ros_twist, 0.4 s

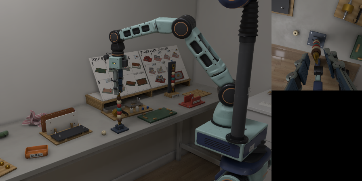R 559 199 235, 1 1 -100, 38 -92 0, 36. Base. Camera -505 1171 677, 66 -69 -30, -72 -69 -1

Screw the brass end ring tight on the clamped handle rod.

twist: {linear: {x: 0.000, y: 0.000, z: 0.000}, angular: {x: 0.00, y: 0.00, z: 0.28}}
gripper: {position: 0.036}
cmd_vel: {linear: {x: 0.000, y: 0.000}, angular: {z: 0.000}}
